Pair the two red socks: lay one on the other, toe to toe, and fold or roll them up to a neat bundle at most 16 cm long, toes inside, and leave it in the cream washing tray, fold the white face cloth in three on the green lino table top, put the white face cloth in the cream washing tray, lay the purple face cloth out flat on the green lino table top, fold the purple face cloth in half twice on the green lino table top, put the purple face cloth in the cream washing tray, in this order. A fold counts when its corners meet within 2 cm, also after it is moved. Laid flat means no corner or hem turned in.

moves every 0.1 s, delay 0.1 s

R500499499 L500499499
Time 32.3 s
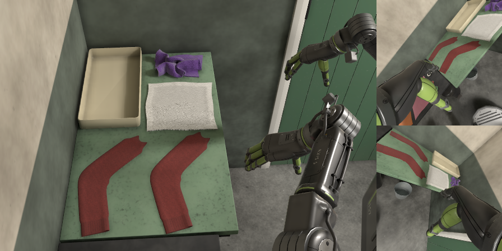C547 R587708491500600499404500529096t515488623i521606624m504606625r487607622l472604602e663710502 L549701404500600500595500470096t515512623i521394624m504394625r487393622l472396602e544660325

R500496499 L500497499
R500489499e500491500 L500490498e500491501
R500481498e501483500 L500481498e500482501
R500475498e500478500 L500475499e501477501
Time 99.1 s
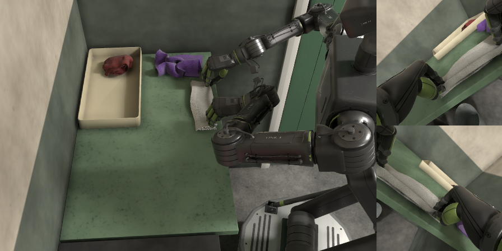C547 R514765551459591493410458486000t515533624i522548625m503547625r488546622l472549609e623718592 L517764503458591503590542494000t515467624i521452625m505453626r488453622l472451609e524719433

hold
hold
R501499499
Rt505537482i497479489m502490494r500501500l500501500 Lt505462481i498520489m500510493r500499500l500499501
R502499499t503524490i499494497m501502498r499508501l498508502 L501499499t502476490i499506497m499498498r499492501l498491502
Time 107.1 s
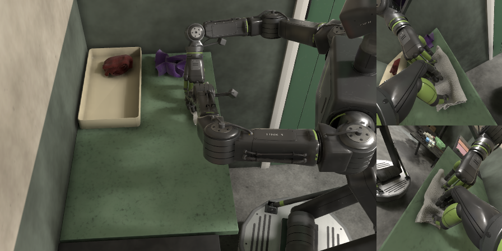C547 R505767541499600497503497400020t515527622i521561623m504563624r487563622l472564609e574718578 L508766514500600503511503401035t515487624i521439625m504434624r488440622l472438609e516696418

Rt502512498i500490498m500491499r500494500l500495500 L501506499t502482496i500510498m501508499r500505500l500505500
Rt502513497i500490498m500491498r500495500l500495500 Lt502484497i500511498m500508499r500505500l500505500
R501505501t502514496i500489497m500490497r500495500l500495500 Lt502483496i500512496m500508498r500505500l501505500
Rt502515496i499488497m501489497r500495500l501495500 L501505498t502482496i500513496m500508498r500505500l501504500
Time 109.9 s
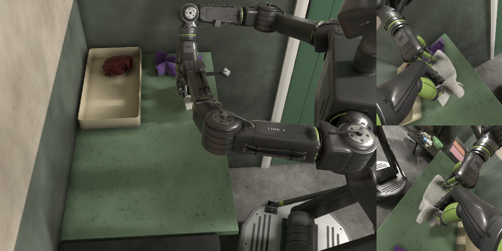C547 R497745541497600500501500400004t516532624i522552626m503551628r487547622l472549609e568709576 L499745516497600501508501400005t515469624i523448626m504448627r487452622l472451609e516687418

R483485518502509511500e505491506 L475484514500508511500
R484487519502510511500 L475487515499509512500t502477492
R485487518502509511500 L477488513499508511500
R489490514501507509500 L482491509499506508500
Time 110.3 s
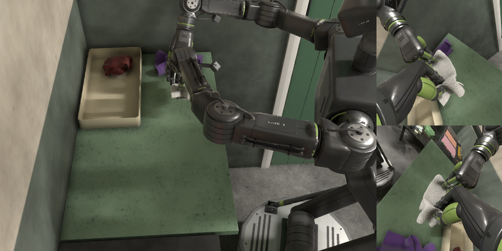C547 R489739548482598502489500401004t515532624i522552626m503552628r487547622l472549609e569706578 L488739523482598502497501400005t516468624i523448626m504448627r487452622l472451609e518686426

R493493509501505506500 L488493504500504506500m500512494
R497496505 L494496500500502504500
hold
R501498502501501501500
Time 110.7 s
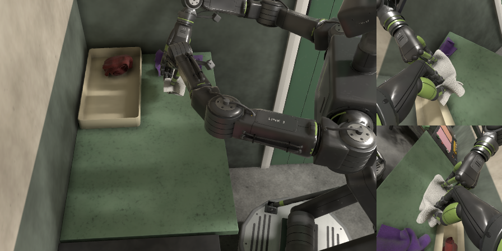C547 R486737551475597503484499401004t515532624i522552626m503552628r487547622l472549609e571706579 L483737526475597503491501400005t516469624i523448626m501448627r487452622l472451609e519687431

R501498502 Lt502476492
hold
hold
B504498503
B513493509
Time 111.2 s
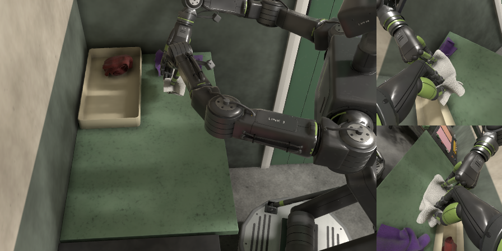C547 R486737551474597503483499401004t515532624i522552626m503552628r487547622l472549609e571706579 L483737526475597503491501400005t516468624i523448626m501448627r487452622l472451609e519687431

B525486517
L495502499 B536481524
B543478529
Lt502476491 B546476531
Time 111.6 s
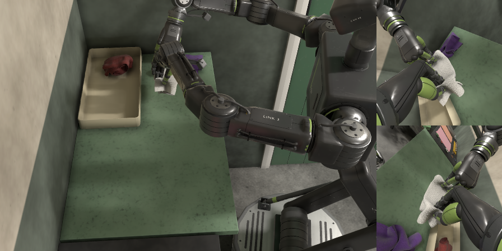C547 R474736551474596502488499401004t515532624i522552626m503552628r487547622l472549609e557706584 L473736526474597502496501400005t515468624i523448626m501448627r487452622l472451609e512687434

B545476531
B541479528
B533483523
B522489516
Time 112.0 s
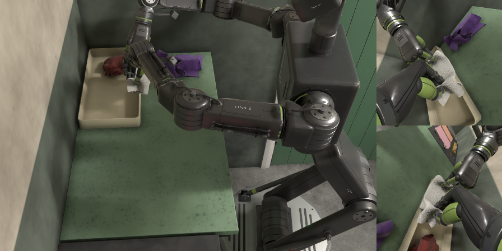C547 R448738552475597500497499400004t515533624i522552626m503552628r487547622l472549609e529706592 L449738528475597499505501400005t515468624i523448626m501448627r487452622l472451609e498687438

B509495507
hold
hold
hold
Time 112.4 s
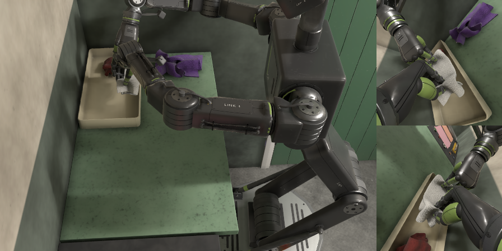C547 R441737551474597499500499400004t516533624i522552626m503552628r487547622l472549609e521706594 L442737527475597499508501400005t515468624i523448626m501448627r487452622l472451609e493687438

hold
hold
hold
hold
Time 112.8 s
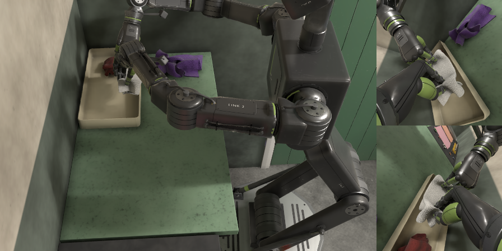C547 R441737551474597499500499400004t516533624i522552626m503552628r487547622l472549609e521706593 L443737527474597499508501400005t515468624i523448626m501448627r487452622l472451609e494687439

hold
hold
R501499499500500500500 L502499499500500500500
L501499499
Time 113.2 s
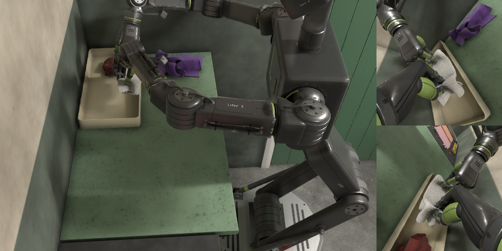C547 R441737551474597499500499400004t516533624i522552626m503552628r487547622l472549609e521706594 L443737527474597499508501400005t515468624i523448626m501448627r487452622l472451609e494687439

hold
hold
hold
hold
R502499500 L501500497
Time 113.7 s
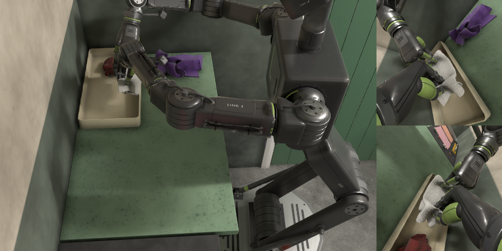C547 R441737551474597499500499400004t516533624i522552626m503551628r487547622l472549609e521706593 L443737527475597499508501400005t515468624i523448626m501449627r487452622l472451609e494687439

R501506500501501501500 L500506497500500501500
R500515499501501502500 L500515496500500502500
R499524498501500503500 L499523493499499503500
R497529496501500504500 L497528490499499504500
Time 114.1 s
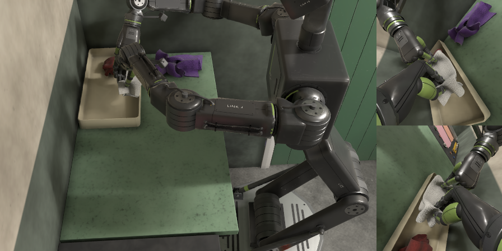C547 R441741551473596499500499400004t516533624i522552626m503551628r487547622l472549609e521707594 L443741527473596499508501400005t515468624i523448626m501449627r487452622l472451609e494689438

R494528492501501504500 L494527487499500504500
R492524491501501503500 L491525487499500503500
R489521496501500503500 L489521493499500503500
R488520502 L488520500e503513514
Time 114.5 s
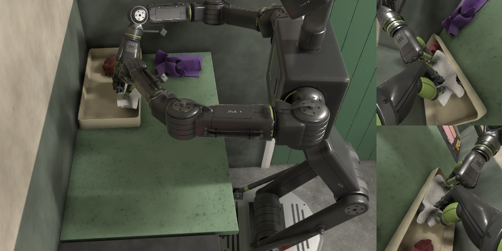C547 R438753547469595500500500400004t516533624i522552626m503551628r487547622l472549609e521713592 L440752523469595498508500400005t515468624i523448626m501449627r487452622l472451609e493696436

R489518506500501502500 L489518505500500502500
R492516508 L491516506
R496514506 L496514502e503516513
R499512503 L499511498e503515506
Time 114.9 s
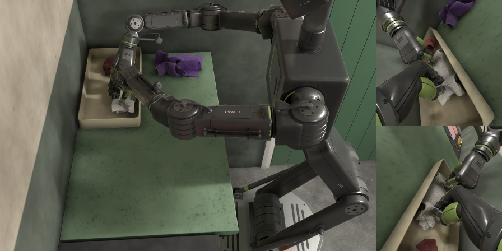C547 R433761549466594500500499400004t516533624i522552626m503551628r487547622l472549609e519716587 L434761525466594498508501400005t515468624i523448626m501449627r487452622l472451609e495701443

R501509501 L500509496e502511504
R501507502 L501508496e502506502
R501506502501500500500 Le501505502
hold
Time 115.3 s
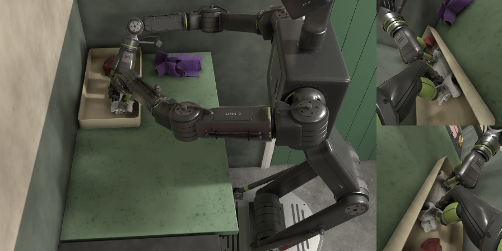C547 R432764550465594499500499400003t516533624i522552626m503551628r487547622l472549609e519718586 L434764526466594499508501400005t514468624i523448626m501449627r487452622l472451609e495705444

hold
R501505502 L500505496
Rt502524491m502489494 Lt503477492
R501503503496501499500t501515495i499492497m501497496r500506501l498506501 L500503494504499500500t502485495i497508497m503503497r500494501l498494501
R501501505491501499500t500499499i500510500m501513500r499516501l498516501 L501502493508500501500t501500499i499491500m501489499r500486501l498483501
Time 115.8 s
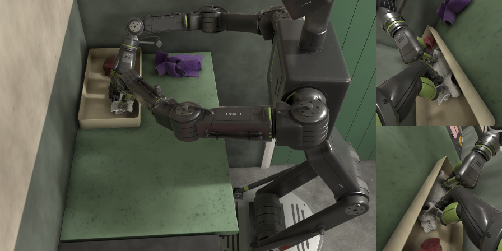C547 R432765550465594499500499400003t516533624i522552626m503551628r487547622l472549609e519718586 L434764526466594499508501400005t514468624i523448626m501449627r487452622l472451609e496705445

R501502507490500500500t499488500i499519500m501520498r499524500l499523501 L501503491510500501500t501511500i500479499m501483499r500479500l499476500
R501502507492500500500t500485500i499521498r500517499l502521499 L501503490509500501500t502514501i499479499m501480498r500479499l501482499
R502501507494500500500t500484501i499519498m501513498r502508499l502513499 L502501490506500500500t502515501i499481498r500487499
R502500508t501487500i499514498r501506499l502506499 L503500490504500500500t502512500i498488498m501493499r500493499l502494499
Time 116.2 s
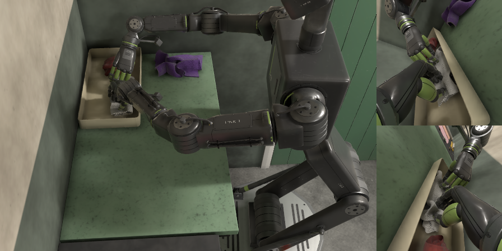C547 R432765552465593487500486401026t514527624i521567626m504569626r486568622l471570610e519720586 L434764524464593511508514401027t514474624i522432626m503433626r487432622l471429610e495709436

R502500509499500500500t501489500 L502501489t502511500
R502500509t502491500i500499501m500501500 L502501489i500501500
R502500509t502497501i501501501r500499500l500498500 L502501488i501505501l500499500
R501500509500500499500t502506500i501497501m500498499 L501501488t503508501
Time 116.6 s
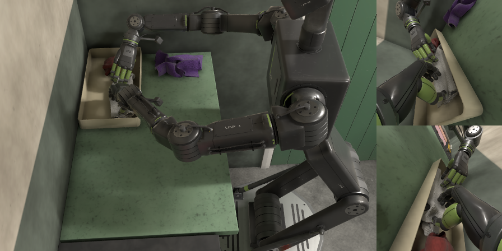C547 R432764555465592484500483402043t514520623i520580624m504575625r487574621l473576609e520720586 L434764520464592514508518402041t514480623i520421624m504426625r487425621l473423609e495710430

R501500509t502515498i500494500m500496499 L502500489t502504501i500499501r500503500l500504500
R502498507t502520496i500489499m500494499 L502499490t501492500i500502500m500503500r500504500
R502489503t502513497i500492499r500498500l500498500 L501490493t501484498i500506499m500505499
R502480500t501503500m500496500r500497500l500496500e500490505 L501481496t501484497i500509499m500506499l500502500
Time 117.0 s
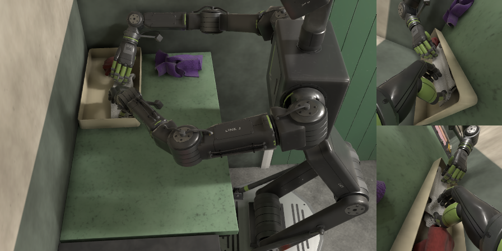C547 R432764559466593484500483402023t515534621i521574625m504571624r488572621l473574609e519719586 L434764517464592514508518402038t515478623i521424625m504426625r487427621l473426609e496710426

R503478499502500500500t500496502i500499500r500495500l500495500 L503479499498500499500t499508501i500499500m500498500r500497500l500496500
R504481498505500499500t499479504i500505501m500506501r500504500l500504500 L505481500495500498500i500496501l500496500
R506477498508500497500 L507476501492500497500
R507472498510500497500t499486502 L507472500490500496500
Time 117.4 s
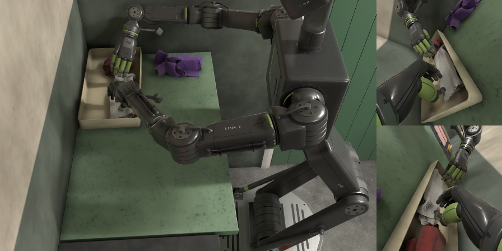C547 R433756560467594489500488401028t516528623i521572625m504571625r488571621l473573610e520713590 L436756516466594509508512401036t515478624i521426625m504427625r487426621l473424609e494702427

R507475498509500498500 L507475500491500497500e498476512
R506484498507500498500 L506483500494500498500e498483511
R503491499 L503491499497500498500
hold
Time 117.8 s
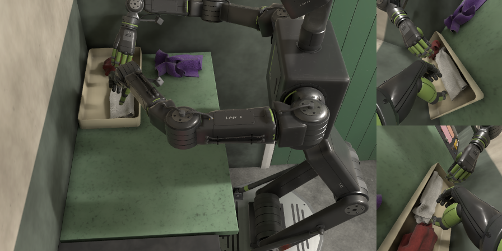C547 R435748560470595499500499400040t515519624i521574625m504574625r488575621l473576609e520709592 L438747516470595498508501400039t514481624i521426625m504426625r487426621l473423609e493695430

hold
hold
hold
hold
R497505494500503499500 L500506502501499501500
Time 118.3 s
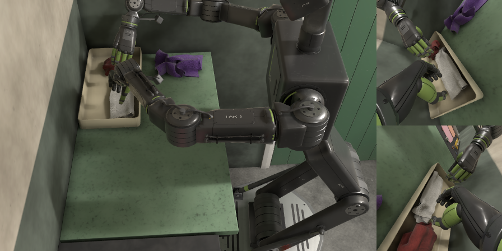C547 R435747560471596500499500400040t515519624i521574625m504574625r488575621l473576609e520709592 L438747516471596498508500400039t514481624i521426625m504426625r487426621l473423609e493695431

R493513489500506497500 L497515505501499503500
R488522484499509495500e488502482 L495524508501498503500
R486525483499511495500e486504479 L494528510501497504500
R490522487499508496500 L496525508501498503500
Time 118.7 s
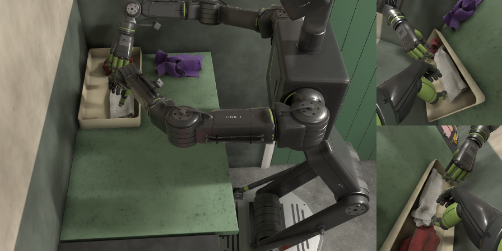C547 R431754555476597502489499401040t515519624i521574625m504574625r488575621l473576609e515711585 L436755519468595498511502401039t514481624i521426625m504426625r487426621l473423609e494700435

R496519492500505498500 L499519504501499502500
R500514497 L501512501
R502513498 L502511499
R502509499 L501507498
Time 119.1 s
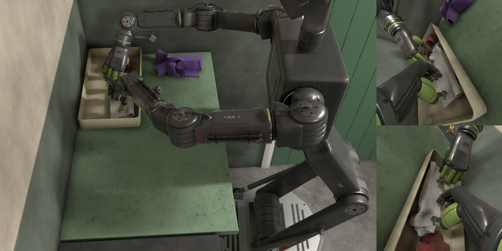C547 R429762553479598503482499402040t515519624i521574625m504574625r488575621l473576609e514713583 L434763521466594498512503401039t514481624i521426625m504426625r487426621l473423609e494703437

R501506498 L501505499
R501504499 L501503499t501500500
hold
Ri500501501 Lt501500501
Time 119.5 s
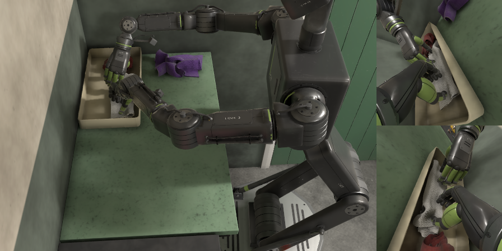C547 R429765553479598503482499402040t515519624i521573625m504574625r488575621l473576609e514715582 L434765521465594499512503401040t514481624i521426625m504426625r487426621l473423609e495705437

L501502499m500499501
R501502499t500505500i500496500m500495500r500495500l500496500
R501502498i500495500
R501502498i500495500m500495500r500495500l500496500
R501502498t501504500i500495500m500495500r500495500l500496500 Lt502500500i501499501
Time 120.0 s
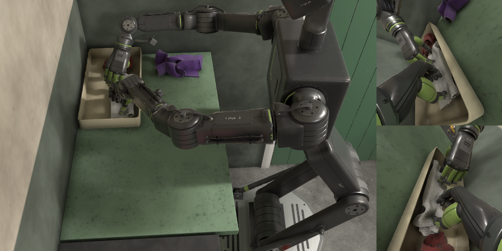C547 R429765552479598503483499402035t514521624i521571625m504571625r488571621l472573609e514715581 L434765521465594499512503401040t514481625i521426625m504426626r487426621l473423609e495705438

R501502498t501504500i500495500m500495500r500495500l500496500
R501502497t501504500i500494500m500495500r500495500l500495500
R501502497t501505500i500494500m500495500r500495500l500495500
R501502498t501505500i500494500m500495500r500495500l500494500
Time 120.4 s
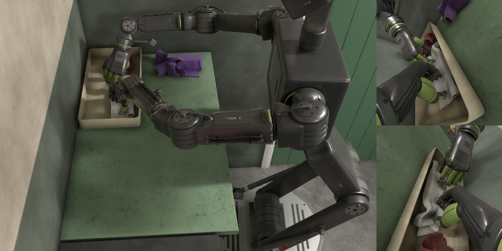C547 R429765551479598502483499402027t514524624i521567626m504566625r488565621l472569609e514715581 L434765521465594499512503401040t515481625i521426626m504426626r487426621l473423609e495705438

R501502498t501506500i500493500m500494500r500495500l500494500 Li500499500
R501502498t501507500i500493500m500494500r500495500l500494500 Lm501499500
R501503497t501507499i500492499m500494499r500495500l500494500
R501503498t501508499i500491499m500493499r500495500l500494500 Lt502500499m500499499
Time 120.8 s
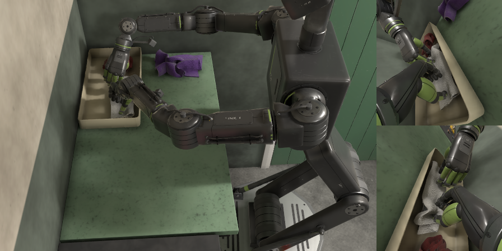C547 R429765550479598502482499402020t514526625i521562626m504561626r488559622l472561610e514715581 L434765521465594499512503401040t515481625i521426626m504426626r487426621l473423609e495705438

R501503498t501504499i500491499m500494499r500495500l500494500
R501503498i500497499m500494500r500495500l500494500
R502503498m500494500r500495500l501494500 Li500499500m500501500
Rm500494500r500495500l501495500
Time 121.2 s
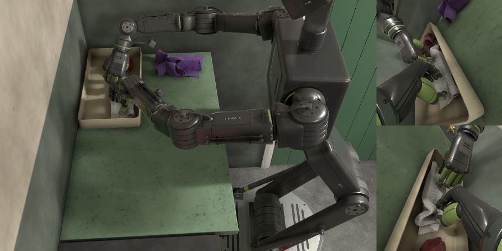C547 R428765549479598502482499402013t513527625i521556627m504555626r487553622l472554610e513715580 L434765521465594499512503401040t515481624i521426626m504425625r487426621l473423609e495705438

Rm500493499r500496500
Rt503510498i500496499m500497498 Lt501500501
R502502500t503519495i500491497m500495496
R502500500t504527492i499487496m501493496r500499500 Li501498500
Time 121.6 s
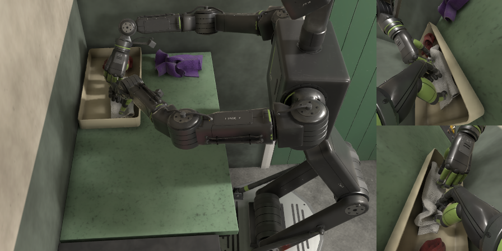C547 R428765549479598503483499402011t513527625i521555625m504552626r487548622l473549610e513715580 L434765521465594499512503401040t515481624i521426625m504425625r487426621l473423609e495705438

R502497499t504527491i499487495m501492496 Lm500500501
R502491498
R503485497t505525491i499488495m500490496
R504481496501500500500 Li500498500m500501500
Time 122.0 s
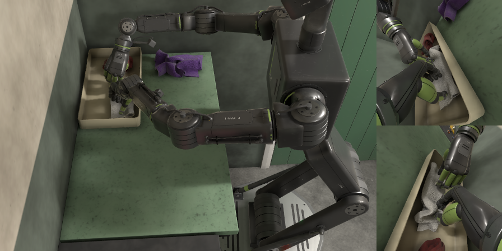C547 R429763548479598503483499402006t513532624i521553625m504553626r487547622l473549610e513715581 L434765521465594499512503401040t515481624i521426625m504425626r487426621l473423609e495705438

R505480496i499488495 Lt501499500
R506480496t504525491i499487495m501490495
R506481496
R504485497
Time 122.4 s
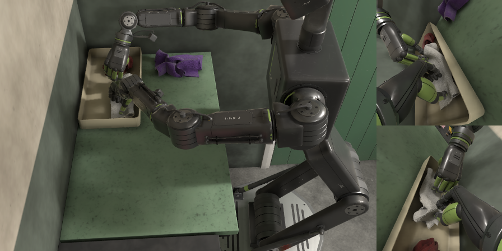C547 R430756547479598504483500402005t513532624i520553625m503552627r487547622l473549610e514712583 L434765521465594499512503401040t515481624i521425625m504426626r487426621l473423609e495705438

R503490498t505525491i500486494
R502494499t505525491m502489495 Li500499501m499500499
hold
Lt501500500
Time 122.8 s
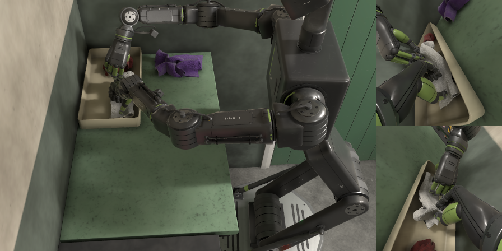C547 R431752546479598504483500402005t513533624i520553626m503552627r487547622l473549610e515711585 L434765521465594499512504401040t515480624i521424625m504426625r487426621l473423609e495705438

Li501501500
Lt501494500i500506500m500505500r500505500l500506500
Re498496499 L501498497t500489500i500513500m501511501r500511500l500512500
R502497499 L502493497m501511501
R502495500 L501489498498498499500t501486497i500509498m501503499r501505500l500504500
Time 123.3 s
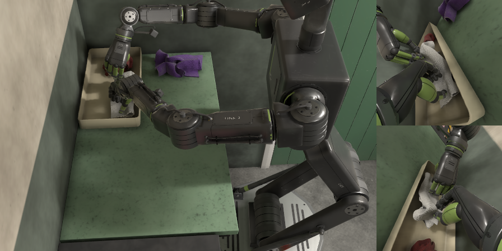C547 R431752546479598504483500402005t514533624i520553626m505552627r487547622l473549610e515710585 L434764521465594499512504401032t515476624i521428626m503430625r487430621l472429609e495705437

R503494500501500499500 L501486500497495498500t503472490i500515495m500507497r501505500l500504500
R503491502503500499500 L501485501496491497500t504467485i499517493m500509496r500505500l500504500
R504490503504500500500 L501488501494489495500t503477489i499514495m500508497r500504500
R504490506505500500500 L501491501494489495500t498517506i500493502m500496502r500499500l501500500e502496521
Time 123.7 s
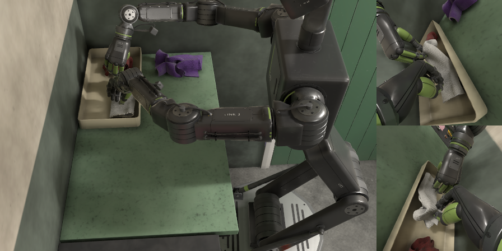C547 R432749547480598506483502402005t514533624i520553625m505552627r487547622l473549610e515708585 L434760521469595493520499402000t517451618i521443623m504440623r488439621l472436609e494700439

R504492510506500499500i500486495 L502493501495490496500i501495502m500495503r500497500l500497500
R503495510505500499500
Rt504526491 L501497499499498499500m500499501
R502499500
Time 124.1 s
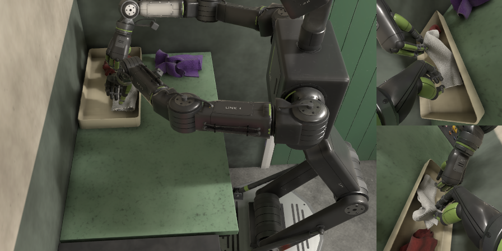C547 R433747552481597513483509402004t514532625i521552626m505552627r487547622l473549610e515706587 L435757522476595482532490406013t515466624i521438625m504438625r488437621l473435609e495698446

Rt503527490i499486494m500489495
hold
hold
hold
R501499502503500500500 L502500501
